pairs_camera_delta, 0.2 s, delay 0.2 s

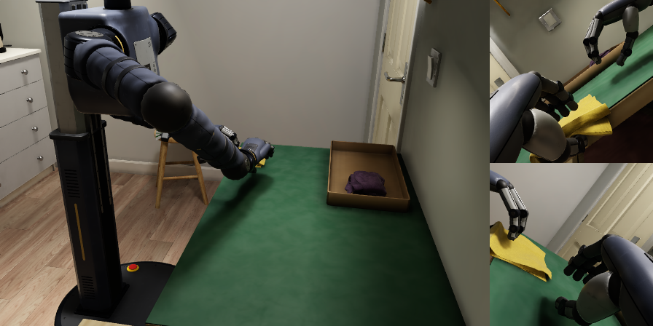R 31 -2 1322, 22 44 87, 26 -88 39, 30, tips 15 24 124, 21 69 125, 4 69 125, -13 70 121, -27 72 109. L -54 -29 1456, 64 77 4, -67 53 53, 33, tips 15 -23 124, 21 -72 125, 4 -72 125, -12 -70 122, -28 -72 109. Base. Camera 1360, 1 -92 -39

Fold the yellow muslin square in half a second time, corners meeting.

R: position x=+0 y=+0 z=+0 grip=-1 thumb thumb_x=+0 thumb_y=+0 thumb_z=+0 little little_x=+0 little_y=+0 little_z=+0 | L: position x=-1 y=+5 z=+2 rotation rx=+3.8 ry=-3.7 rz=+8.8 grip=-10 thumb thumb_x=+0 thumb_y=-5 thumb_z=+0 index index_x=+0 index_y=+5 index_z=+0 middle middle_x=+0 middle_y=+6 middle_z=+0 ring ring_x=+0 ring_y=+5 ring_z=+0 little little_x=+0 little_y=+5 little_z=+0 | base forward=+0 left=+0 turn_left=+0.0
